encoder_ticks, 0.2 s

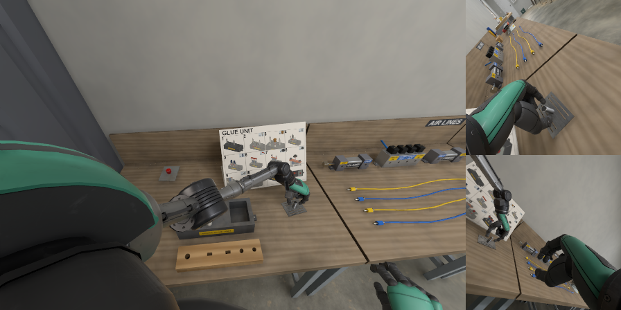R joints 20 74 -79 131 -66 -54 109, 365 -168 184, 70 11 -71, 65 31 69, 19, tips 15 30 124, 24 64 125, 6 64 125, -10 40 66, -22 39 59. L joints 42 7 -33 42 55 -52 -51, 581 70 37, 0 0 -100, -57 82 0, 17, tips 15 -25 124, 15 -69 125, 6 -44 74, -10 -40 66, -22 -39 60. Torso joints 418. Base. Head 34 40. Camera 73 48 667, 63 44 -64, 56 -83 0
2272,2889,1146,3540,1302,1432,3284,19,15,30,124,24,64,125,6,64,125,-10,40,66,-22,39,59,2530,2125,1674,2531,2671,1458,1468,17,15,-25,124,15,-69,125,6,-44,74,-10,-40,66,-22,-39,60,418,0,0,2048,2439,2499

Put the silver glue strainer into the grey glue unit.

2272,2889,1146,3540,1302,1432,3284,20,15,30,124,24,64,125,6,64,125,-10,40,66,-21,39,59,2530,2126,1674,2532,2671,1458,1468,12,15,-29,124,15,-65,125,6,-43,75,-10,-40,66,-21,-39,60,418,0,0,2048,2438,2499
